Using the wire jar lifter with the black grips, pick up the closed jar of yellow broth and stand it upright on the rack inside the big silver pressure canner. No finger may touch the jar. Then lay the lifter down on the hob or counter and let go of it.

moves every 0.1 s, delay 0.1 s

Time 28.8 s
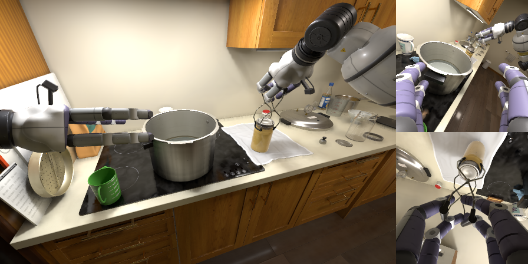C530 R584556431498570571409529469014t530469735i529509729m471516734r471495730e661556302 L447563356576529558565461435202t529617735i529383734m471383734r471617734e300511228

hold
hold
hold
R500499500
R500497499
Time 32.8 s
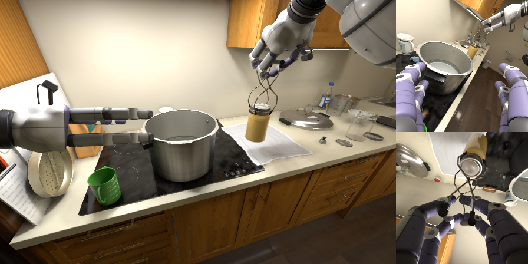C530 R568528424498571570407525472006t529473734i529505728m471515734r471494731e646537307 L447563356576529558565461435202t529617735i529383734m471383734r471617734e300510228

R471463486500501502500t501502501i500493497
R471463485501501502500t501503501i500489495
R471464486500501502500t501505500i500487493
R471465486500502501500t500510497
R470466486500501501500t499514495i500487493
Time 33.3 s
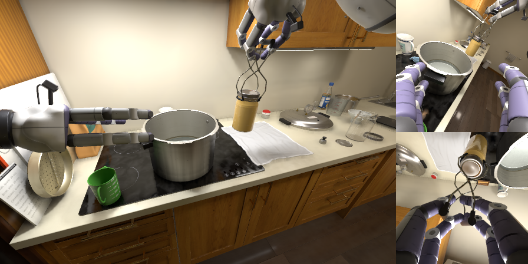C530 R552510417497572570406521475009t530470736i529505728m471515735r471494731e632524309 L447563356576529558565461435202t529617735i529383734m471383734r471617734e300510228

R468468485t498517493
R466472485
R465476484501499500500
R463479484501498499500t500499501i500494499
R461482484501497498500t500498502i500491498
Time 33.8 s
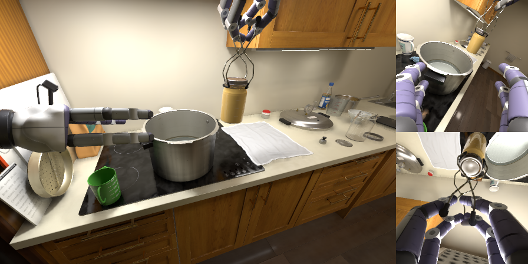C530 R534495409497572570405520475004t529476733i529505727m471516735r471495731e616512308 L447563356576529558565461435202t529617735i529383734m471383734r471617734e300510228

R459486484500496498500i500491498
R458490483500495497500t500506500i500490497
R458493483501495497500t500512498i500488495
R459495484501495497500t500517495i500486493
R462499487500495497500
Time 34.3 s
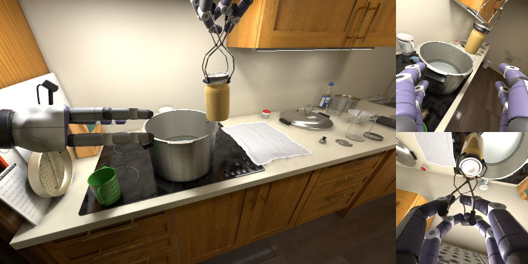C530 R512490401495571570408525469010t530470737i529506730m471517735r471494731e601505306 L447563356576529558565461435202t529617735i529383734m471383734r471617734e300510228

R466504490500496497500
R471510493500497497500t499502498i500493496
R475514496500497498500t498502498i500490494
R479519499500497498500t498504497i500487493
R483524502t498508496i500487493
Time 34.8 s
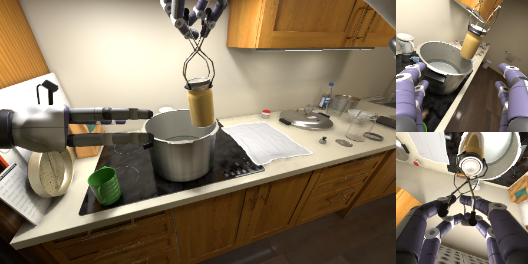C530 R494495397494571570411528463007t530472735i529505728m471517735r471494730e590505307 L447563356576529558565461435202t529617735i529383734m471383734r471617734e300510228

R486529504t499511497i500488495
R488530505t500513497i500490496
R490531506
R491531506
R490531506
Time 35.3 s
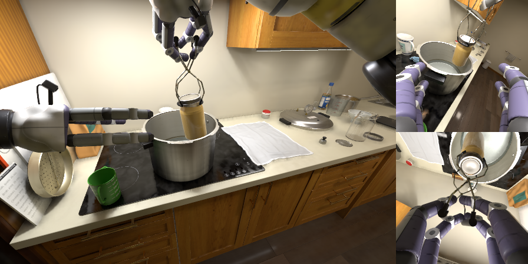C530 R486513400493571570412529462004t529475734i529505727m471517735r471495730e589514313 L447563356576529558565461435202t529617735i529383734m471383734r471617734e300510228

R490532506
R490532506
R491530506
R492527505
R494525503
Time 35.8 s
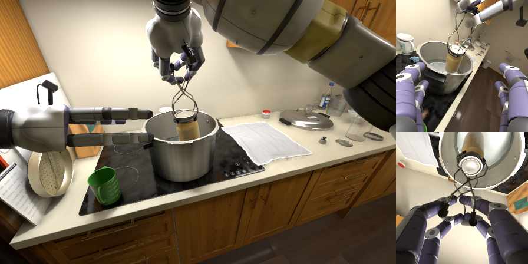C530 R481532405493571570412529462004t529475734i529505728m471517735r471495730e589524317 L447563356576529558565461435202t529617735i529383734m471383734r471617734e300510228

R494523502
R496520502
R497516501
R498513500
R499510499
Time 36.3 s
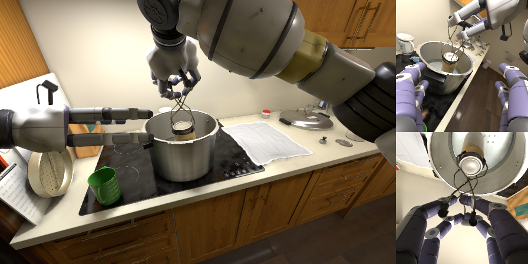C530 R478546407493571570412529462004t529475734i529505728m471517735r471495730e589531320 L447563356576529558565461435202t529617735i529383734m471383734r471617734e300510228

R500507499499499498500
R500505499
R500503498
R500504498
R500504500
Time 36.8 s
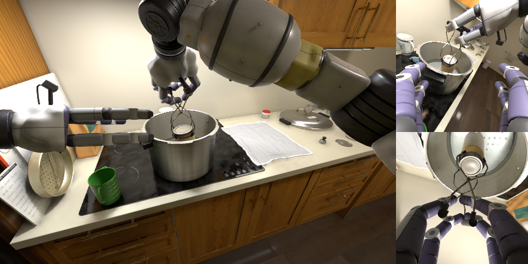C530 R477551407493571570412529461004t529475734i529505728m471517735r471495730e590534322 L447563356576529558565461435202t529617735i529383734m471383734r471617734e300511228

Rt501498502i500494499
R499500499t501496502i500493498
Rt502497501i500491497
Rt501502499i500490496
R500499499t499507497i500490495m500493497
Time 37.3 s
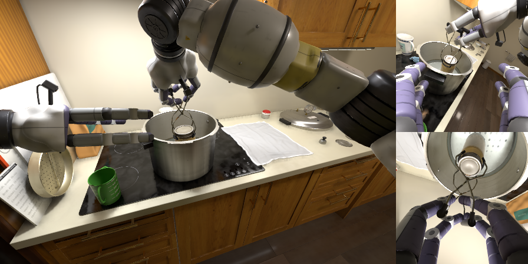C530 R477552407493571570413530461006t531470736i529502728m471515734r471493731e590534321 L447563356576529558565461435202t529617735i529383734m471383734r471617734e300510228

Rt497512496r500505498
hold
Rt499503500i500501500
Rt500495500i500507505
Rt500485501i500511504
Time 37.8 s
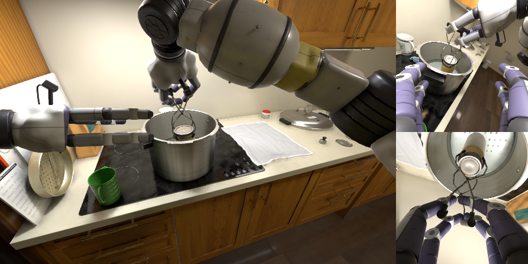C530 R477552407493571570413530461004t529473735i529502727m471515734r471494731e590534321 L447563356576529558565461435202t529617735i529383734m471383734r471617734e300510228

Rt500477504i500511504
Rt500477503i500510502
Rt500477502i500510502
Rt500476500i500510502
Rt500476499i500510502
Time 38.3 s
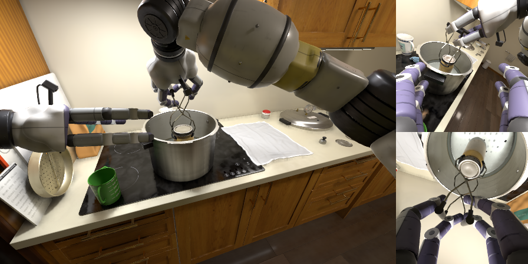C530 R477552407493572570413530461050t529442738i529518733m471515734r471493731e590534321 L447563356576529558565461435202t529617735i529383734m471383734r471617734e300510228

R500499500t500476498i500510501
Rt500476496i500510501
Rt500481497i500510501
hold
hold
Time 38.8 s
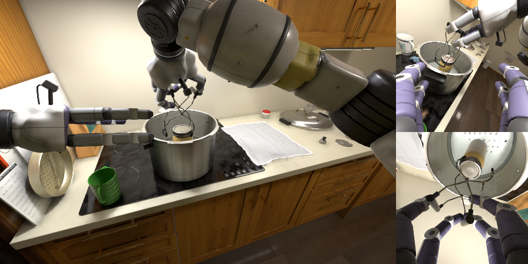C530 R477552407494572569413530461106t529402735i529533735m471515734r471493731e590534321 L447563356576529558565461435202t529617735i529383734m471383734r471617734e300510228

hold
hold
hold
R501499499
R502498497500500501500
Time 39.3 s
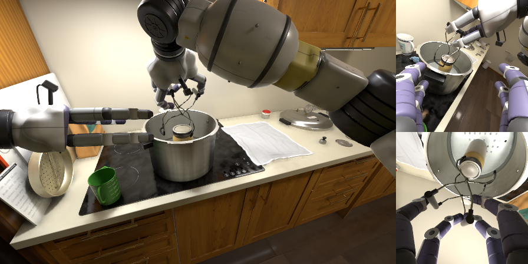C530 R477552407494572569413530461113t529398735i529537735m471515734r471493731e590534321 L447563356576529558565461435202t529617735i529383734m471383734r471617734e300510228

R504497495499500502500
R507497492499500503500
R510497490498500504500
R513498490498500505500
R516497489497500505500
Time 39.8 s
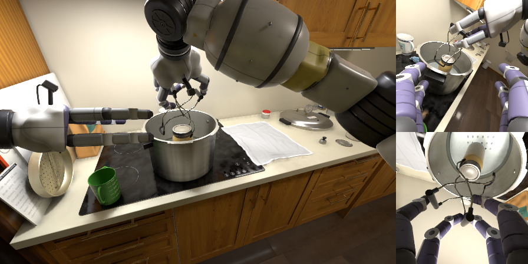C530 R480551404491572568412526461113t529398735i529537735m471515734r471493731e595535322 L447563356576529558565461435202t529617735i529383734m471383734r471617734e300511228

R520496488497500506500
R522497488497500508500t500492499i500510500
R525499490497500508500t500493499
R521500493497500505500t500494499i500510500
R510499497t500495500i500511500
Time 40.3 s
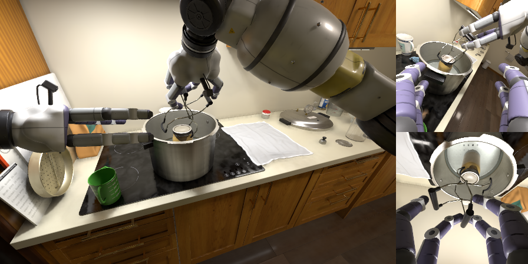C530 R491550397481573566409512460127t529392734i529544735m471515734r471493731e610541321 L447563356576529558565460435202t529617735i529383734m471383734r471617734e300511228

Rt501495500i500511500
Rt501495499i500511499
Rt500493499i500510499
R500500500500500500500t500494499i500508499
Rt500494499
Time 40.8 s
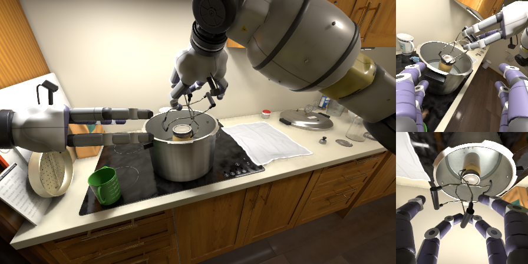C530 R493550397480574564409510460151t530383733i529560735m471515734r471493731e613542321 L447563356576529558565461435202t529617735i529383734m471383734r471617734e300511228

R501500500t500493498
R502500500t500492497
R505500499499500501500t500492497
R509501499499500502500t500493497
R515501499499500503500t500494497
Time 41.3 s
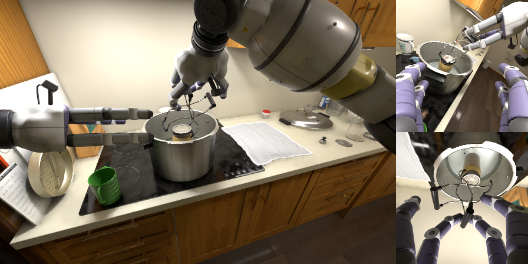C530 R494550396480574564409510460168t530371729i529565734m471515734r471493731e614543321 L447563356576529558565461435202t529617735i529383734m471383734r471617734e300511228

R520501498499500504500t500494497
R524501498498500504500t500495498
R526501498498500503500t500496499
R526499499498500502500t500495498
R524497501498500502500t500494497
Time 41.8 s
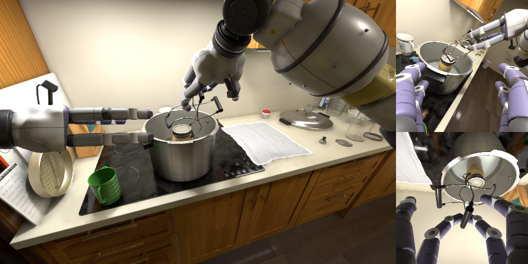C530 R505551395475574563409503460178t530361725i529565734m471515734r471493731e625548319 L447563356576529558565461435202t529617735i529383734m471383734r471617734e300511228

R522493502
R520491503t500499499
R517487504t500501500
R515483506500501500500
R513479508
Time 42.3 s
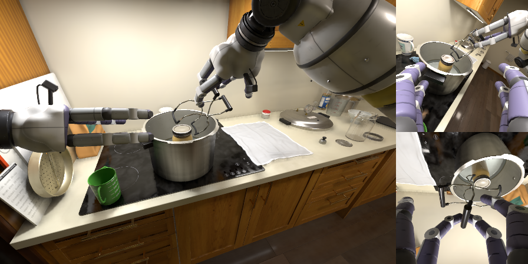C530 R517547397473574561409500459183t530356723i529565734m471515734r471493731e634549316 L447563356576529558565461435202t529617735i529383734m471383734r471617734e300511228

R511477510t500499500
R510476513500500500500
R510476517
R511477520t500502501
R511478522
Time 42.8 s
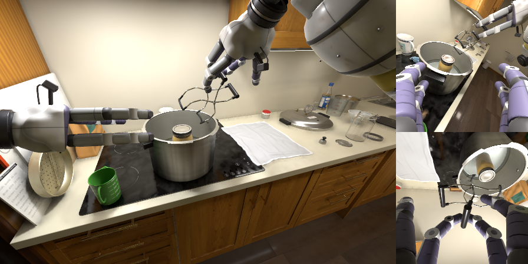C530 R524533404473575560409500459184t530355722i529565734m471515734r471493731e632541315 L447563356576529558565461435202t529617735i529383734m471383734r471617734e300510228

R512482525
R512486527501502500500t500499499
R514491528501504501500t500498499
R515496528501504501500
R516503527500505500500
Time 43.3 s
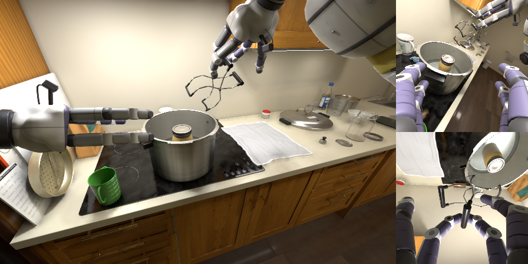C530 R530526417474576559408499461183t530356722i529565734m471515734r471493731e628536315 L447563356576529558565461435202t529617735i529383734m471383734r471617734e300510228

R516510525500506500500t500501501
R516516523499507500500
R518522522498509500500t500502501
R518527522498510500500
R518531521498510500500t500501500
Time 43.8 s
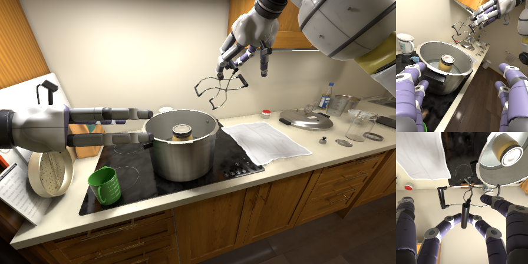C530 R539532431479579558404496471182t530357723i529565734m471515734r471493731e624537316 L447563356576529558565461435202t529617735i529383734m471383734r471617734e300510228

R519534520497511500500t500499499
R518534519497510500500t500498499
R517534519498510499500t500498499
R516535518498510499500
R514534517498510499500t500501500
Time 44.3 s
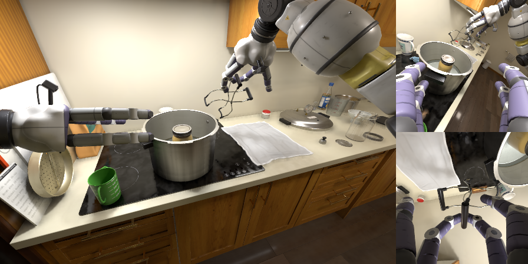C530 R550551442490582556401495490184t530355722i529565734m471515734r471493731e623543319 L447563356576529558565461435202t529617735i529383734m471383734r471617734e300510228

R512533515497509499500
R508531510497506499500
R504527506497504499500t500499499
R500524503498502498500t500499500
R495520499498500498500t500499500
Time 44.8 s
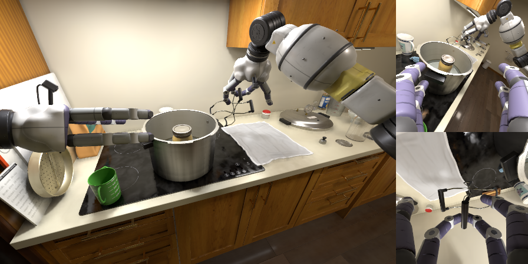C530 R556569449498586551400496504183t530356722i529565734m471515734r471493731e620549321 L447563356576529558565461435202t529617735i529383734m471383734r471617734e300510228

R492517495497499499500
R491513494497498499500t500501500
R491508494497497499500
R491506493497496499500
R493504493498497499500t500499500
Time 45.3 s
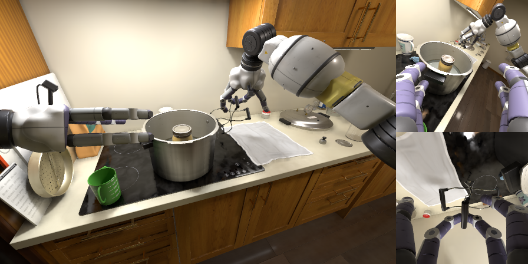C530 R551578446499589546400499501183t530356722i529565734m471515734r471493731e617552322 L447563356576529558565461435202t529617735i529383734m471383734r471617734e300510228

R495503495499498500500
R497501497499498500500
R498500499t500502501
hold
Rt500501500
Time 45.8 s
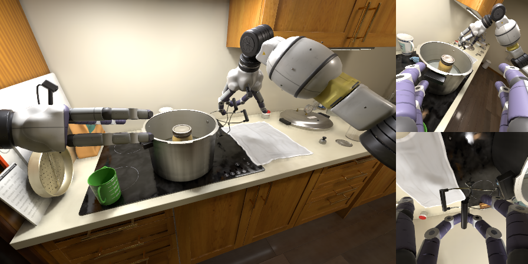C530 R549579444498589545400499497183t530356723i529565734m471515734r471493731e617553322 L447563356576529558565461435202t529617735i529383734m471383734r471617734e300511228

Rt500499499
Rt500498499
hold
hold
Rt500501500
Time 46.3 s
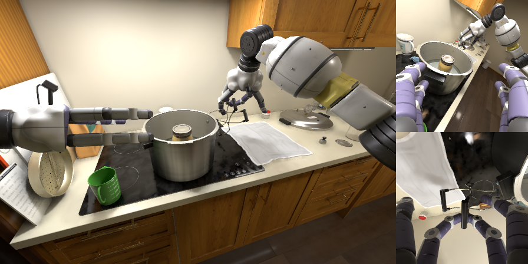C530 R549579444498590544400499497184t530355722i529565734m471515734r471493731e617553322 L447563356576529558565461435202t529617735i529383734m471383734r471617734e300511228

hold
hold
R500500500t500499500
R500501500
R501506500
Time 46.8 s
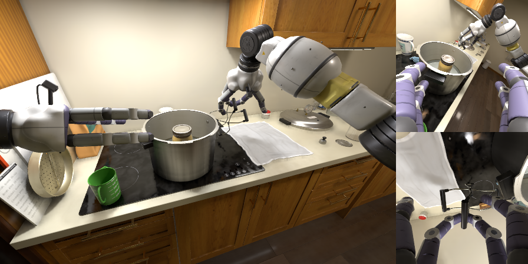C530 R549579444498590544400499497184t530355722i529565734m471515734r471493731e617553322 L447563356576529558565461435202t529617735i529383734m471383734r471617734e300511228

R501511500500501500500t500501501
R504518501499502501500
R508522503499502501500t500502501
R515522505499503501500t500502501
R522519507498504501500t500501500
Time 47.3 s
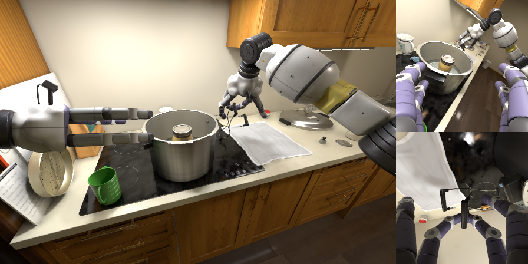C530 R551587445499590544400499500183t530357723i529565734m471515734r471493731e619557322 L447563356576529558565461435202t529617735i529383734m471383734r471617734e300510228

R527517509498505501500t500499499
R532516510498506501500t500498498
R533517510498506502500t500498499
R530518508498506502500
R528520505498507501500
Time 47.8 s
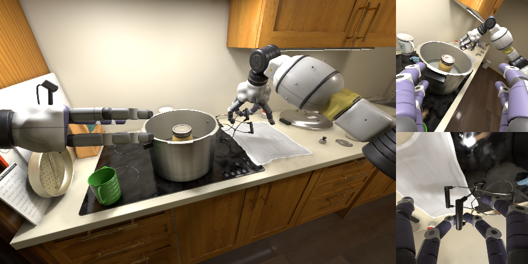C530 R566597449500592540401496509183t530356722i529565734m471515734r471493731e623561322 L447563356576529558565461435202t529617735i529383734m471383734r471617734e300511228

R525523503498507501500
R522524502499506501500t500501500
R518524502499506501500
R514524504499505500500
R510523506499504500500t500499500
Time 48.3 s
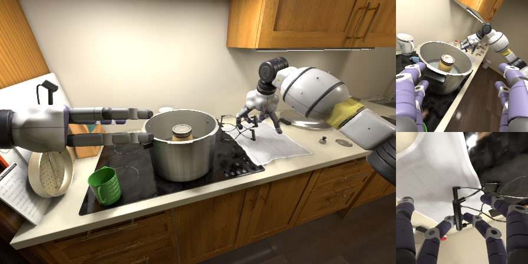C530 R579609451502593536403494522183t530356722i529565734m471515734r471493731e628567321 L447563356576529558565461435202t529617735i529383734m471383734r471617734e300511228

R507521507499504500500
R504520508499503500500
R502520509500502500500t500501500
R503520509500502500500
R504516507500502500500
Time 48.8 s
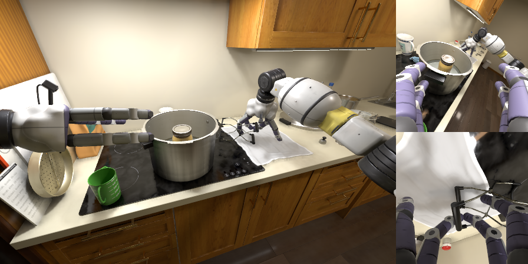C530 R583623456503594533404493528183t530356723i529565734m471515734r471493731e624572322 L447563356576529558565461435202t529617735i529383734m471383734r471617734e300510228

R502511505500502500500t500499500
R500507503t500499500
R500504502m500492497
Rt500502501m500491497
Rt500501500m500490496
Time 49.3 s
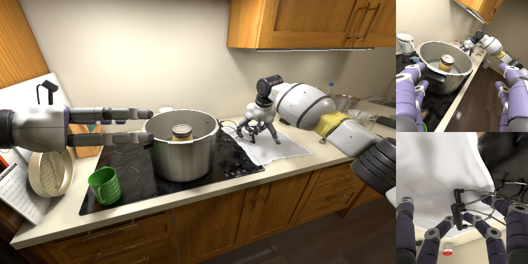C530 R584627458504594533405493530184t530355722i529565734m471515734r471493731e622574323 L447563356576529558565461435202t529617735i529383734m471383734r471617734e300510228

R500500500m500490496
Rt500499499
hold
Rt500499500
hold
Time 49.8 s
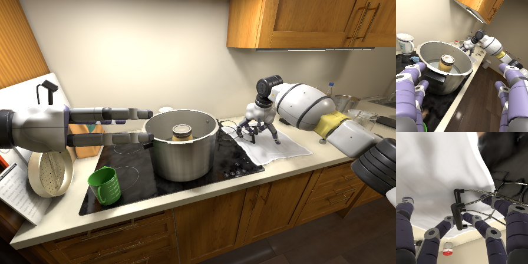C530 R584628458504594533405493530183t530356722i529565734m471514734r471493731e622574323 L447563356576529558565461435202t529617735i529383734m471383734r471617734e300510228

R500500501
Rt500501501
Rm500490496
Rt500502501
Rt500502501m500489496
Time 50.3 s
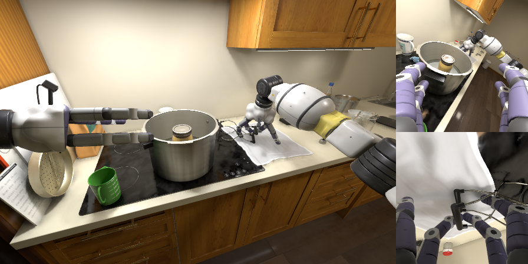C530 R584628458504594533405493530183t530356723i529565734m471513734r471493731e622574323 L447563356576529558565461435202t529617735i529383734m471383734r471617734e300510228

Ri500510500m500506499r500491502
Rt500499499r500492501
Ri500508500r500492501
Rt500498499m500508500r500492500
Rm500509500r500493499
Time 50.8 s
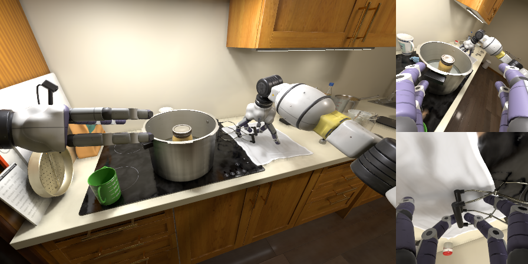C530 R584628458504594533405493530191t530357723i529574734m471518733r471484732e622574323 L447563356576529558565461435202t529617735i529383734m471383734r471617734e300511228

Rm500510501r500493499
Rt500502501m500511502r500491501
Rm500512502r500488503
Rt500501500m500506501
Rt500499499m500501500r500496501
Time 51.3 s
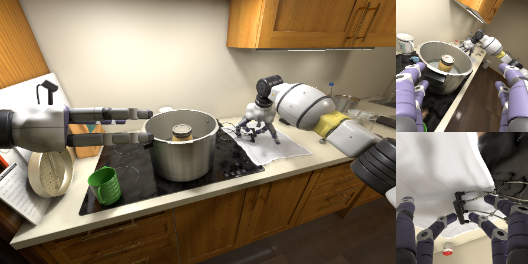C530 R584627458504594533405493530191t530357724i529575734m471536735r471468734e622574323 L447563356576529558565461435202t529617735i529383734m471383734r471617734e300511228

Rt500498499m500497500
hold
hold
R500497500t500501500
R499492499
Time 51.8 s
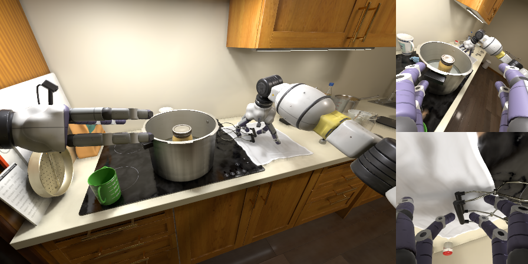C530 R584627458504594533405493530194t530355722i529575734m471534735r471466734e622574323 L447563356576529558565461435202t529617735i529383734m471383734r471617734e300511228

R499484497
R499478496t500499500
R499471495
R499469494
R499467494t500502501
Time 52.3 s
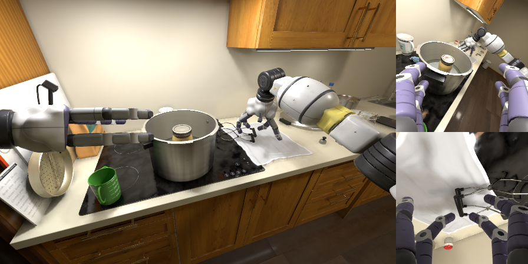C530 R584618457504594534405493530194t530355722i529575734m471533735r471466734e623569323 L447563356576529558565461435202t529617735i529383734m471383734r471617734e300511228

R499468494
R498468494
R498469494t500499499
R498471495
R499475496
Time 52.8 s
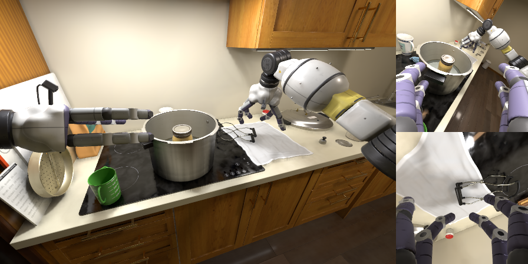C530 R583600453504594534405493530192t530357723i529575734m471533735r471466734e622560322 L447563356576529558565461435202t529617735i529383734m471383734r471617734e300511228

R500483497t500499499
R500490498
R500496500t500499500
hold
Rt500501501
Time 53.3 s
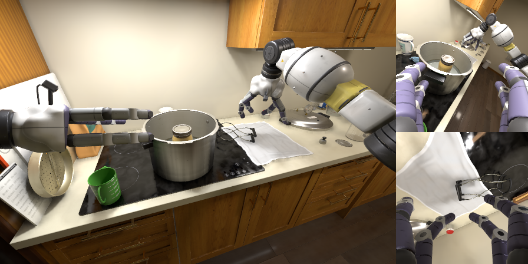C530 R583592452504594533405493530194t530355722i529575734m471533735r471466734e620555322 L447563356576529558565461435202t529617735i529383734m471383734r471617734e300510228

Rt500502501
hold
Rt500500499
Rt500499499
hold
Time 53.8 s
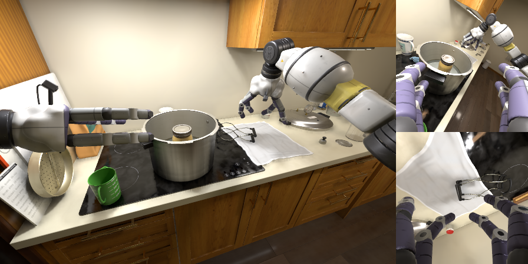C530 R582592452504594533405493530192t530357723i529575734m471533735r471466734e620555322 L447563356576529558565461435202t529617735i529383734m471383734r471617734e300511228

Rt500499500
hold
hold
hold
hold
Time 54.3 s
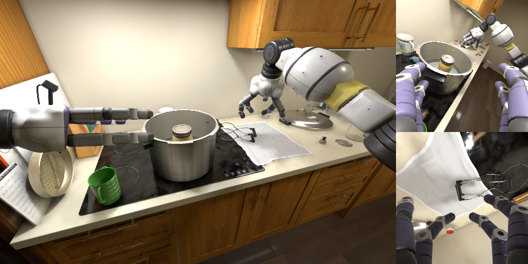C530 R582592452504594533405493530194t530355722i529575734m471533735r471466734e620555322 L447563356576529558565461435202t529617735i529383734m471383734r471617734e300511228

hold
hold
hold
hold
hold
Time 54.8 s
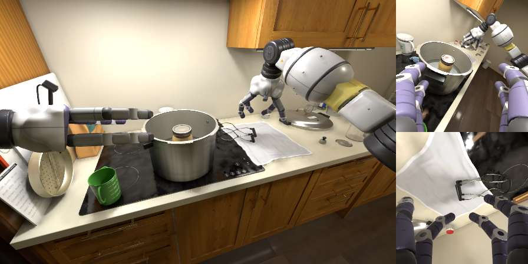C530 R582592452504594533405493530193t530355722i529575734m471533735r471466734e620555322 L447563356576529558565461435202t529617735i529383734m471383734r471617734e300511228

done
